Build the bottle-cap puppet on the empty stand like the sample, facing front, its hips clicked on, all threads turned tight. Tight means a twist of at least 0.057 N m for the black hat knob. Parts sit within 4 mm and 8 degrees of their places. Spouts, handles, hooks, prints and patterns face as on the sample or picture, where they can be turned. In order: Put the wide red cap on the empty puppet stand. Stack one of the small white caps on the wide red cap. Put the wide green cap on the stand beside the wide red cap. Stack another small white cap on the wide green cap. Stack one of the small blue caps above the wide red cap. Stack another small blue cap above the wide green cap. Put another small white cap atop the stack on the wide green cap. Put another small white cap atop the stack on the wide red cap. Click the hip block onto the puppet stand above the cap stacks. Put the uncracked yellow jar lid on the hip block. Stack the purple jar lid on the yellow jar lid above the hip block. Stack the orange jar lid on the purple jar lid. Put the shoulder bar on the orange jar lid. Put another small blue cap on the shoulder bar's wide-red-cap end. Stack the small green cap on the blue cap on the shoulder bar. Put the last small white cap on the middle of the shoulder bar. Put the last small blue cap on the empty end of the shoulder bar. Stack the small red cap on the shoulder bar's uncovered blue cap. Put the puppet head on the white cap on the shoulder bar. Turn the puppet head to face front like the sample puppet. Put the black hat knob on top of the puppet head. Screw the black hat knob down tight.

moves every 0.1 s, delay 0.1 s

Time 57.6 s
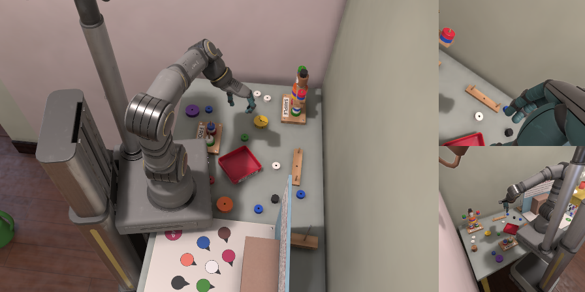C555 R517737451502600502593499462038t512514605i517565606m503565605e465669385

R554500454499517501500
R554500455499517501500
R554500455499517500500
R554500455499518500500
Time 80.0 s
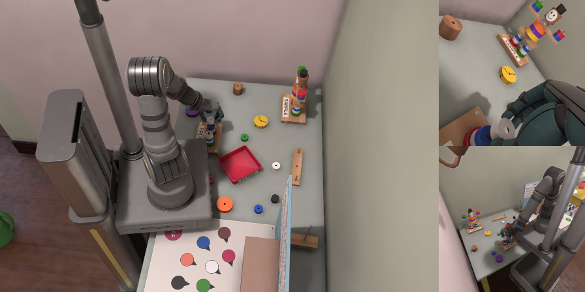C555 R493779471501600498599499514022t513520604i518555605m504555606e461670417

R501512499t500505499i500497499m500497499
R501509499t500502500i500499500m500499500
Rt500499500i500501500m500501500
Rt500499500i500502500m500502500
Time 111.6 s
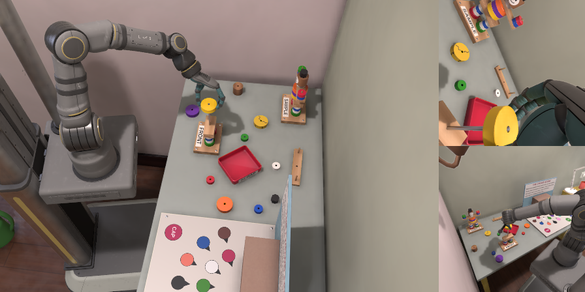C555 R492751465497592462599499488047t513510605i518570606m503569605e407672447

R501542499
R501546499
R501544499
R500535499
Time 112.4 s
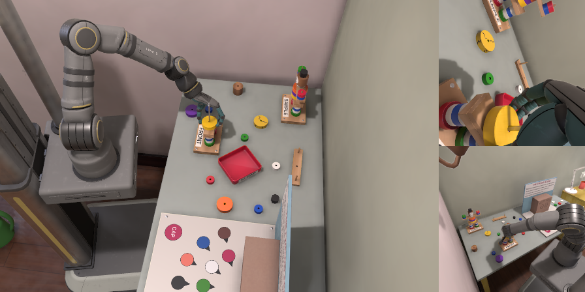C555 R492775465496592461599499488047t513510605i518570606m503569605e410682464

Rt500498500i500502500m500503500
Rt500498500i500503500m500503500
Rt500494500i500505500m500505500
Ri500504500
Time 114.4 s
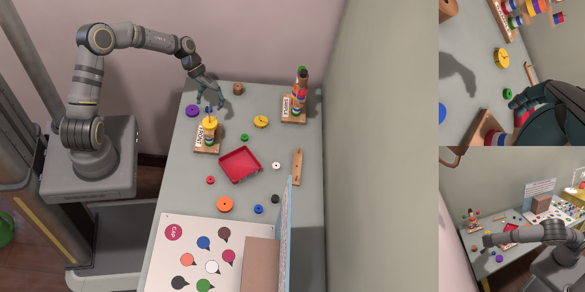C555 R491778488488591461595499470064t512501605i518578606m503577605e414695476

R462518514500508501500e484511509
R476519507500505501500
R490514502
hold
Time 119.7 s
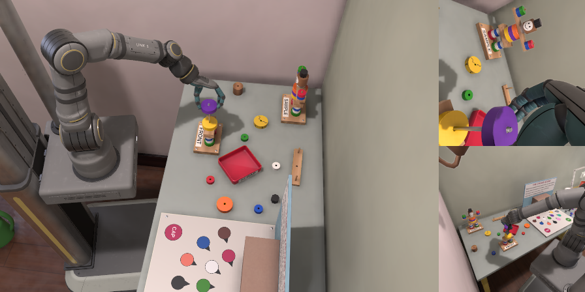C555 R493754464506592462599499515047t513508604i518568605m503567605e409669437

R501539499
R501537499
R500529499
R500520499t499505500i500497500m500498500
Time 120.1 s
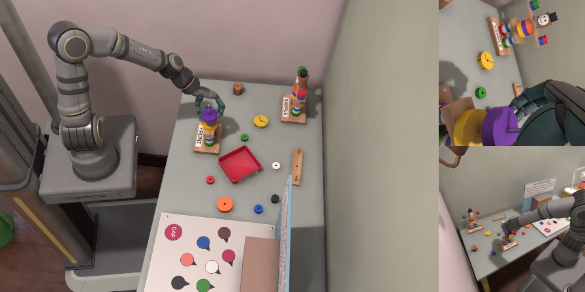C555 R493766465506592462599499515047t513508604i518568605m503567605e408673450

R500511499t500502500i500499500m500499500
Rt500499500i500501500m500501500
Rt500499500i500501500m500501500
Rt500498500i500502500m500502500
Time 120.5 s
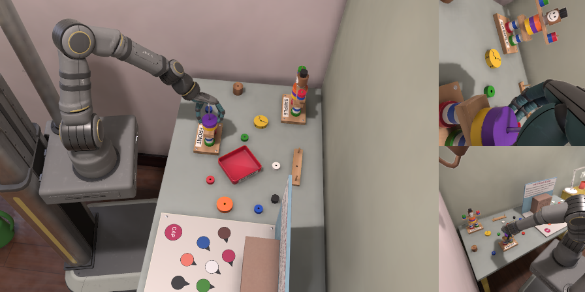C555 R493772465506592462599499515048t513507604i518569605m503567605e409676455

Rt500498500i500503500m500503500
Rt500495500i500506500m500507500
Rt500496500m500507500
Rt500498500
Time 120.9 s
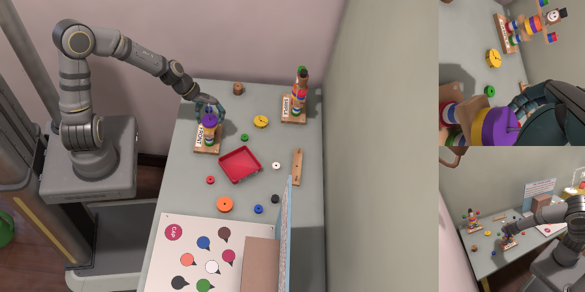C555 R493772465506592462599499515057t513504604i518573605m503572605e409676455

hold
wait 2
R501489499
R501477499t500499500i500502500m500502500
R501460500
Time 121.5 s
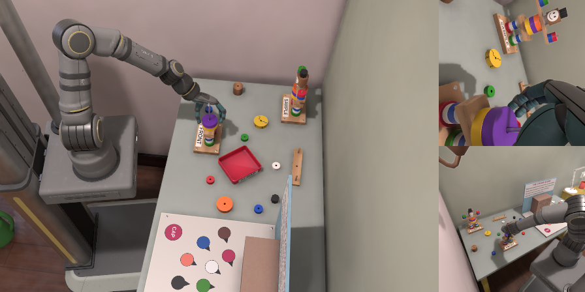C555 R493771465506592462599499515060t512503604i518575605m503576605e409676454

R500448499
R500440499t500499500
R501439495500501500500
R504445483499506500500
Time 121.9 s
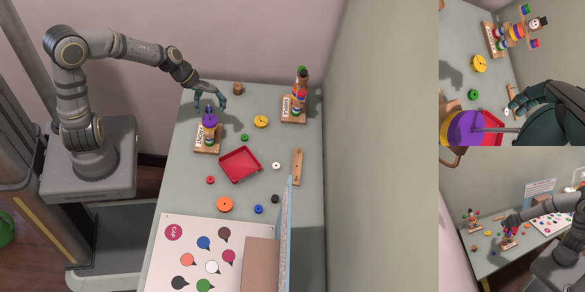C555 R493755465506592463599499515063t512502604i518577605m503578605e409670438

R507454467499511500500
R511471450498517500500
R513486438499520500500e504502474
R514497432498523500500e502501486
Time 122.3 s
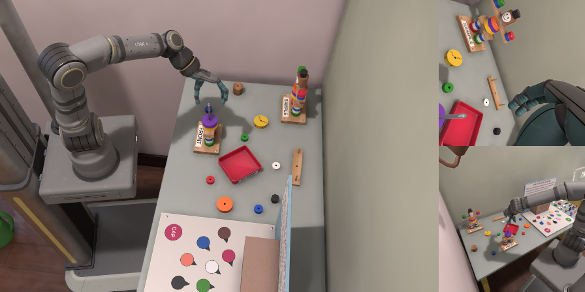C555 R494738456503592462600499505064t512501604i518577605m503578605e412668420

R514500431498523501500e501501494
R515500431498523501500e500499506
R515500431498523501500
R515499431499523500500
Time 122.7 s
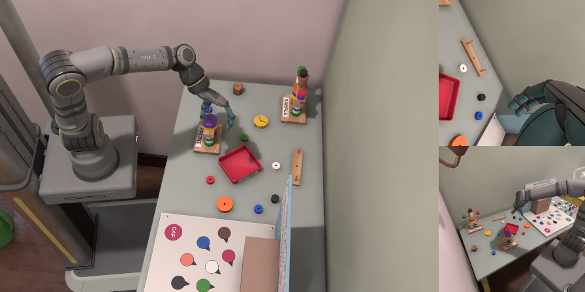C555 R499738432491592461597500477064t512501604i518577605m503578605e412669417

R514500432498523500500
R514508437498521500500
R513521445498518500500
R509538462499512500500
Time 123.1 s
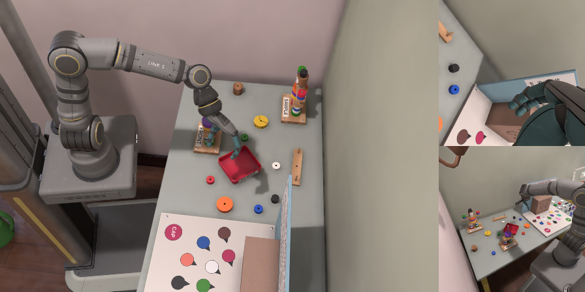C555 R503738409480591463587500452064t512501604i518577605m503578605e414670437

R505548478500507500500
R501555492
R500556497
R500557499
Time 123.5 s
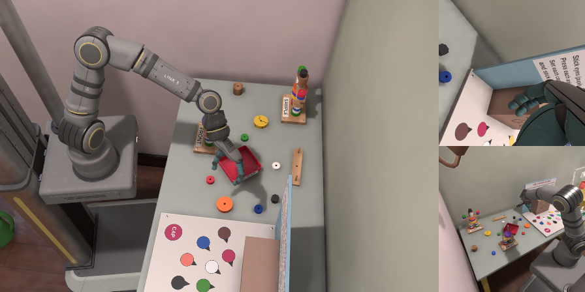C555 R506753399475590465581500442064t512501604i518577605m503578605e426676447

R500557499
R500557499
R500555499
R500547500
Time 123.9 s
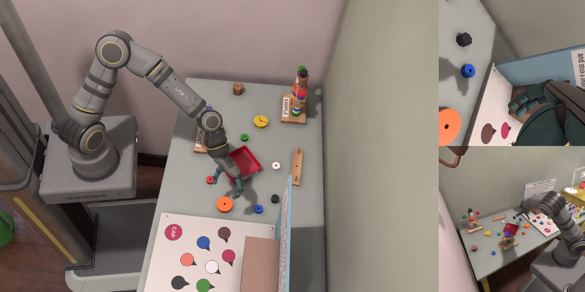C555 R506770399475590465581500442064t512501604i518577605m503578605e435685454

R500537500
R500522500
R500510499
hold
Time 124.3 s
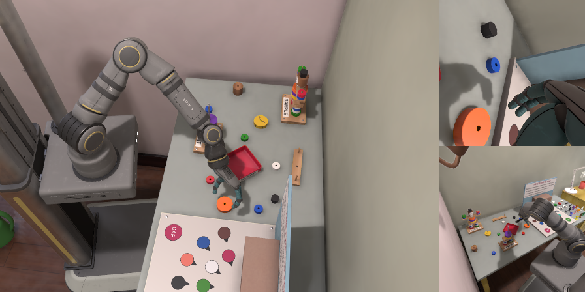C555 R506787399475590465581500442064t512501604i518577605m503578605e442693458

hold
hold
R500505500
R500511500
R500518500
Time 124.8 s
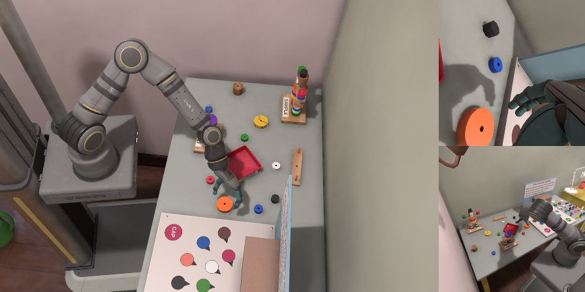C555 R506788399476591465581500442064t512501604i518577605m503578605e443694459

R500520499t500504500i500497500m500497500
R500520499t500506500i500495500m500495500
R500517499t500506500i500495500
R501511500t500506500i500495500m500495500
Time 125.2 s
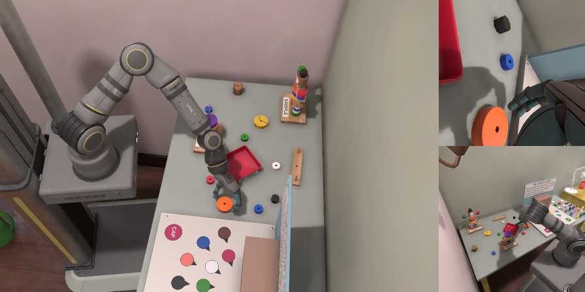C555 R505794399475591465581500442059t513504604i518575605m503575605e445698460

Rt500505500i500495500m500495500
R500501499t500505500i500495500m500495500
Rt500500501i500499500m500495500
Rt500501500m500499500
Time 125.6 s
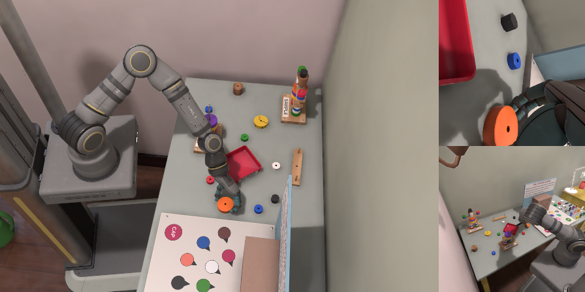C555 R506797399476591465581500442049t513509604i518571605m503570605e447701461

R500499500t500506500i500497500
R500490500t501509499i500496500m500499499
R500479500
R500462499i500495500m500497500
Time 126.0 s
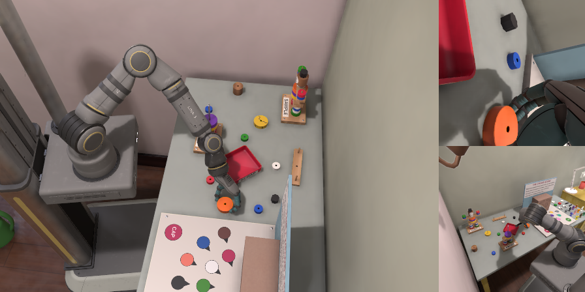C555 R506797399476591465581500442047t513510605i518570605m503569605e446700461

R500451500
R499443505500499500500
R497443513500497500500
R494448528500494500500
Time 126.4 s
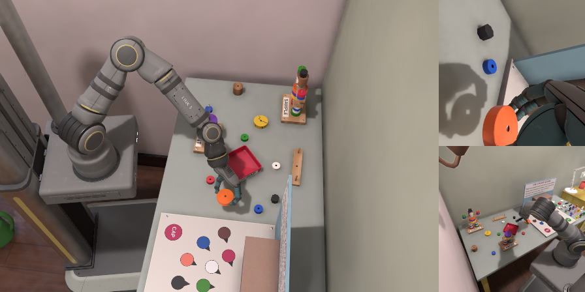C555 R505781399476591465582500442047t513510604i518570605m503569606e439690457

R491456541500491500500
R490463552500489501500
R488467556500488501500
R488469557500488501500
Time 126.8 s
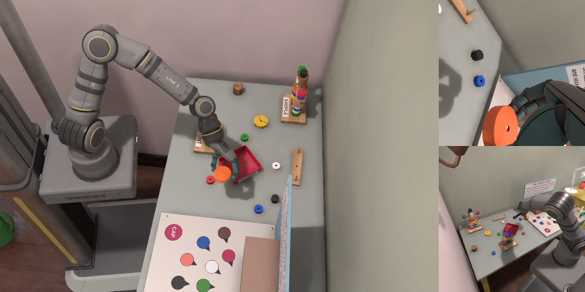C555 R503765412480591464587499450047t513510604i518570605m503569606e424679455

R488470558500487500500
R488470558500487500500
R488469558500487500500
R488469558500488501500
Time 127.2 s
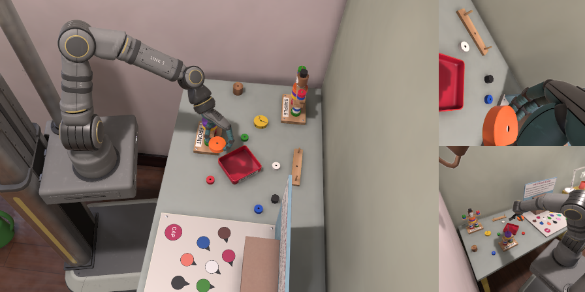C555 R499754432486591461593499464047t513510604i518570605m503569606e411674450

R488469558500488501500
R489471557500488501500
R489475554500488500500
R491487543500490500500
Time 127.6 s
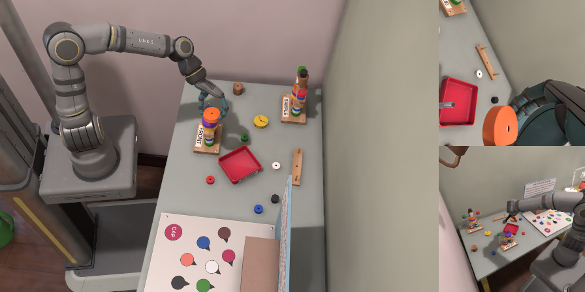C555 R494743452491591459598500478047t513510604i518570605m503569606e405671445

R494499530500493500500
R497505515
hold
hold
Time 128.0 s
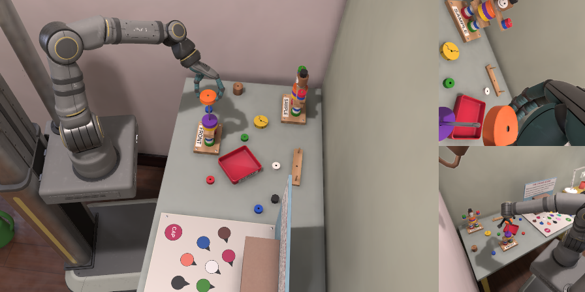C555 R492741465495590458599500488047t513510604i518570605m503569606e404672447

hold
Rt499507500m501497499
hold
R501504499
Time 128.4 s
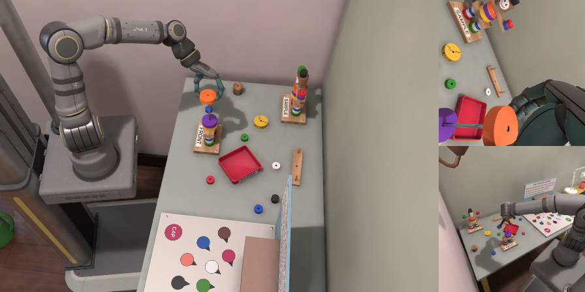C555 R492741465495591458599500488047t513510604i518570605m503569605e404672447

R501512499501500500500
R502520499502500500500
R502524499
R502521498
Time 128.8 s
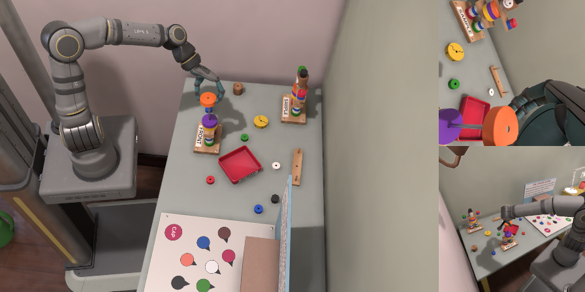C555 R492746465495591459599500488047t512510605i518570605m504569605e404673449

R501516499
R500510499
Rt501507500
hold
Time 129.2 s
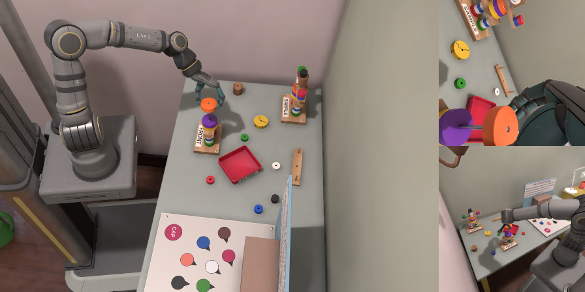C555 R492751465495591459599500488047t512510605i518570605m504569605e404674452

hold
R501509499
R501520499
R501533499
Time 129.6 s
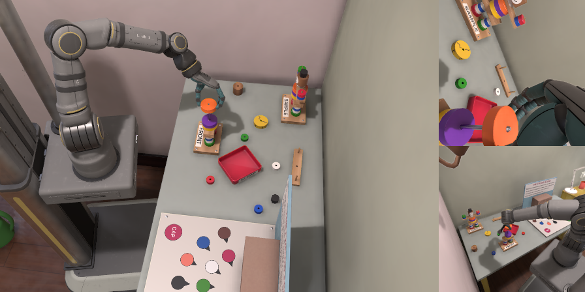C555 R492753465495591459599500488047t512510605i518570605m504569605e404675453

R500539499
R500536499
R500527499t501506500i499497500m500498500
R501515499t500502500i500499500m500499500
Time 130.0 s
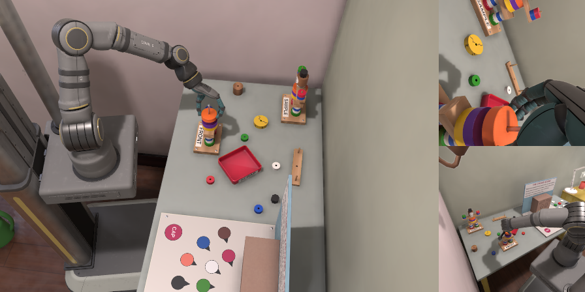C555 R492765465495591459599500488047t512510605i518570605m504569605e406679460

Rt500499500i500501500m500501500
Rt500499500i500501500m500501500
Rt500498500i500502500m500502500
Rt500498500i500503500m500503500
Rt500495500i500505500m500506500
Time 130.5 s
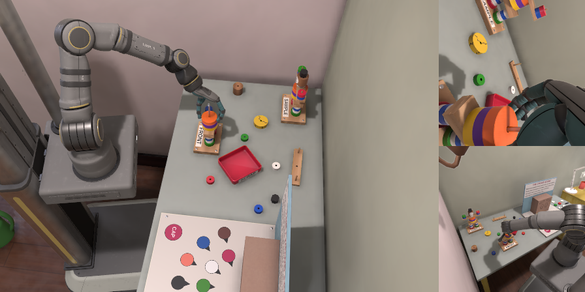C555 R492768465495591459599500488051t512508605i518571606m504571605e406681463

hold
hold
hold
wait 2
R500489499
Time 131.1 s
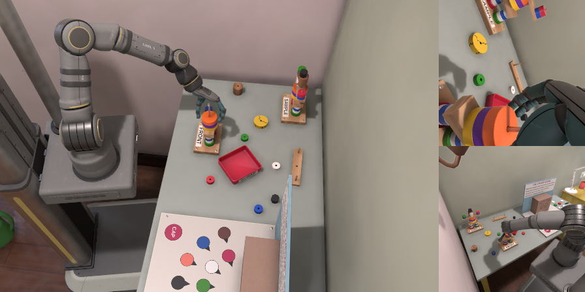C555 R492768465495591459599500488060t512503605i518576606m504576605e406681463

R500477499i500498500m500497500
R500460499t500502500i500496500m500495500
R501449499m500495500
R503442498501500500500i500496500m500495500
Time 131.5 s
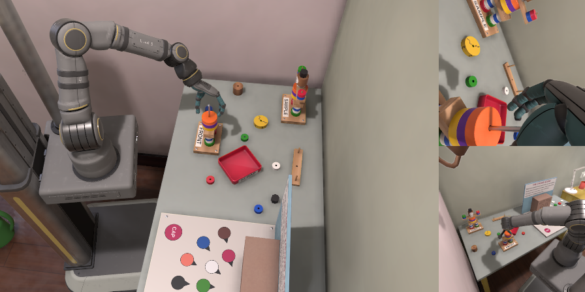C555 R492759465495591460599500488057t512504605i518573606m504573605e405678458

R509442495t500503500i500496500
R524452488503501499500i500496500
R541466482506501499500
R555481476509501499500t500503500m500499500
